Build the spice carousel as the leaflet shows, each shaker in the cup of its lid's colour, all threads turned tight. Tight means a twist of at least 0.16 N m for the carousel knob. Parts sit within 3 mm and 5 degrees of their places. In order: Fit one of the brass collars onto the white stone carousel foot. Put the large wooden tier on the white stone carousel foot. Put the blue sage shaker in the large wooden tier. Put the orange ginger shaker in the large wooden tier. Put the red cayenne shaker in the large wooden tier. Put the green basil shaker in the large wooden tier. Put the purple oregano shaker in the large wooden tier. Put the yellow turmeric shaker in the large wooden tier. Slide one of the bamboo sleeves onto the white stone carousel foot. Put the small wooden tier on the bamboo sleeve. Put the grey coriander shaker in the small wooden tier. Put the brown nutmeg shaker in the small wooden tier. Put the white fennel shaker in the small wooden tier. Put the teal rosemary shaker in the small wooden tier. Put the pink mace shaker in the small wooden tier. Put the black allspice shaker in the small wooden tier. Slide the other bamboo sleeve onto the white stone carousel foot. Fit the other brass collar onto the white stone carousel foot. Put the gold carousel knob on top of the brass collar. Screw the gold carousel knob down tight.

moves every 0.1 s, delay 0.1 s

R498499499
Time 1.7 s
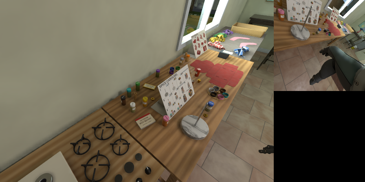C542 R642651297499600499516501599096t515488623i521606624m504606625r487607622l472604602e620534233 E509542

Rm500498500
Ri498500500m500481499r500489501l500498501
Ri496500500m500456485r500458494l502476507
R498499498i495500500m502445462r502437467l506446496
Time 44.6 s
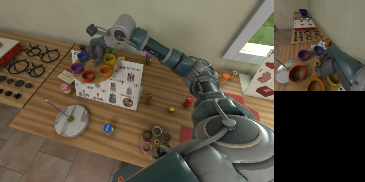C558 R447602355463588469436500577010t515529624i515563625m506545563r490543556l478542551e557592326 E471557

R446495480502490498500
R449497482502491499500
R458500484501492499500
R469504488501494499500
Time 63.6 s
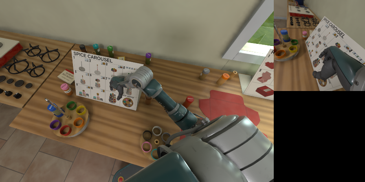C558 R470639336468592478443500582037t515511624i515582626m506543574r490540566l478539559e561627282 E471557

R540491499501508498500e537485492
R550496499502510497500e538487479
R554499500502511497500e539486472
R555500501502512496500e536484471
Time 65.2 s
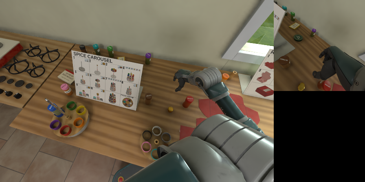C557 R554642353480598500502500600037t515511624i515582626m506543574r490540566l478539559e597607254 E471557

R551506517500512496500e503497504
R551506517500512496500e503497507
R552507517500511496500e505494510
R552506518500511496500e512484513
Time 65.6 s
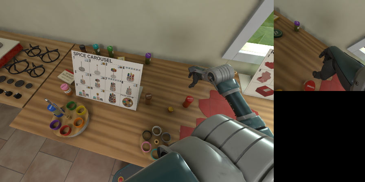C558 R576645361485599502519501598037t515511624i515582626m506543574r490540566l478539559e598606255 E471557

R551506518499512496500e513483516
R551506518499512496500e507488519
R551506518499512497500e502494520
R551505518499511496500e501494523
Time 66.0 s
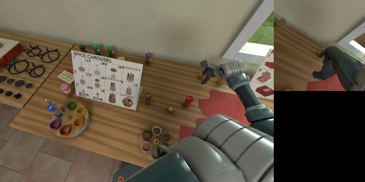C558 R599648369490600503535501593037t515511624i515582626m506543574r490540566l478539559e602600262 E471557

R551505518499511496500e506485526
R551503518499512496500e508478530
R552503518499512497500
R550504518499511497500
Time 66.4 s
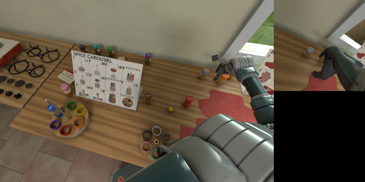C558 R622651377496600502551501586037t515511624i515582626m506543574r490540566l478539559e604594272 E471557

R542506515499510497500
R532508511499508497500
R519509506499505498500
R508508501
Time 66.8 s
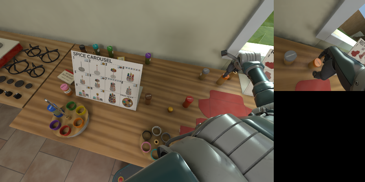C558 R640654384499600500563500578037t515511624i515582626m506543574r490540566l478539559e602589285 E471557

R502504499
hold
hold
R498499498
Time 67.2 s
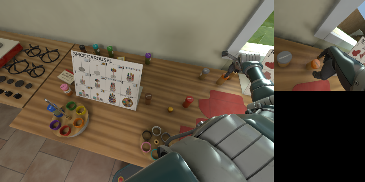C558 R643656385500600500564500577037t515511624i515582626m506543574r490540566l478539559e601589288 E471557

hold
hold
hold
R498498498
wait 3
R503504499
R508510500t500503500i500498500
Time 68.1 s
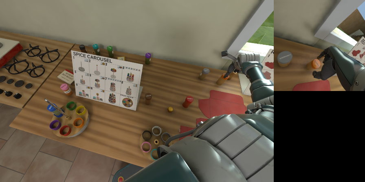C558 R643656385500600500564500577037t515511624i515582626m506543574r490540566l478539559e601589288 E471557

R507513500t500505500i500495500
R502513500
R499511498t500504500i500495500
R499507497t500504500i500495500
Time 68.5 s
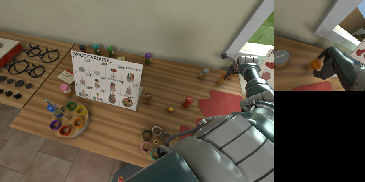C558 R645662386500600500564500577030t515516624i515578626m506543574r490540566l478539559e598591292 E471557

R499503497i500495500
Rt500504500i500494500
Rt500504500i500499500
Rt500502500i500496499
Rt501509499i501489498m500500498r500500498l501501498
